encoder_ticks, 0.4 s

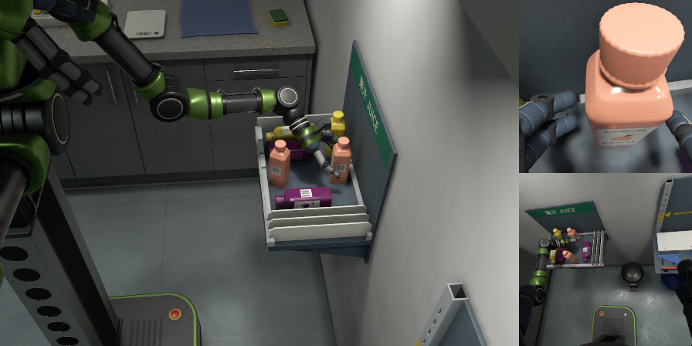R joints 89 90 139 -26 74 -24, 218 -250 1704, 63 20 -75, 11 -98 -17, 126, tips 0 -75 146, 12 74 147, -12 74 147. L joints 10 20 62 59 -69 30, 727 209 999, 75 -15 -64, -23 -97 -5, 82, tips 0 65 145, 12 -35 146, -12 -33 146. Torso joints 823. Base. Camera 400 -858 2090, 6 68 -73, 100 -9 0
3062,3076,3625,1750,2885,1770,126,0,-75,146,12,74,147,-12,74,147,2166,2281,2756,2719,1259,2387,82,0,65,145,12,-35,146,-12,-33,146,823,0,0,2048

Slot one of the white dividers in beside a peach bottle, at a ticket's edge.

3062,3077,3624,1750,2885,1770,126,0,-75,146,12,74,147,-12,74,147,2169,2264,2787,2715,1249,2398,74,0,56,145,12,-30,147,-12,-29,147,823,0,0,2048
